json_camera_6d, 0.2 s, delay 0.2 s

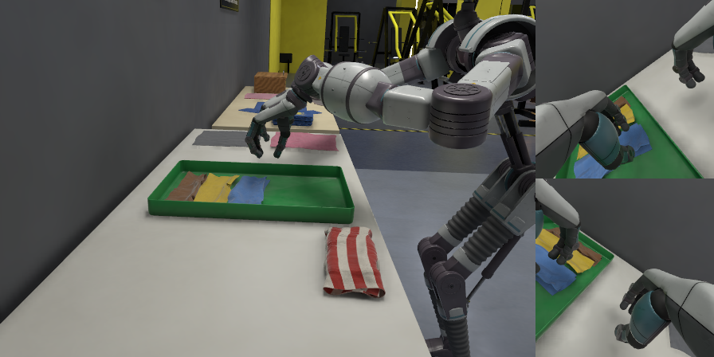R 23 -145 1566, -6 95 32, -100 -7 2, 31, tips 22 32 153, 30 84 155, 6 84 154. L 2 -82 1376, -6 94 32, 99 10 -11, 31, tips 22 -32 153, 30 -84 155, 6 -84 154. Base. Camera 465, 2 -95 -32
{"right": {"position": [0.023, -0.145, 1.566], "rotation": [-0.036, 0.314, -0.949, -0.997, -0.070, 0.015], "gripper": 0.031, "thumb": [0.022, 0.032, 0.153], "index": [0.030, 0.084, 0.155], "middle": [0.006, 0.084, 0.154]}, "left": {"position": [0.002, -0.082, 1.376], "rotation": [0.134, -0.315, 0.940, 0.989, 0.101, -0.107], "gripper": 0.031, "thumb": [0.022, -0.032, 0.153], "index": [0.030, -0.084, 0.155], "middle": [0.006, -0.084, 0.154]}, "base": [0.000, 0.000, 0.000]}

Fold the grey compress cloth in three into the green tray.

{"right": {"position": [0.000, -0.179, 1.624], "rotation": [-0.036, 0.310, -0.950, -0.998, -0.060, 0.019], "gripper": 0.056, "thumb": [0.022, 0.019, 0.153], "index": [0.030, 0.096, 0.155], "middle": [0.006, 0.096, 0.154]}, "left": {"position": [-0.020, -0.117, 1.435], "rotation": [0.133, -0.311, 0.941, 0.990, 0.089, -0.111], "gripper": 0.056, "thumb": [0.021, -0.020, 0.153], "index": [0.030, -0.096, 0.155], "middle": [0.006, -0.097, 0.154]}, "base": [0.000, 0.000, 0.000]}
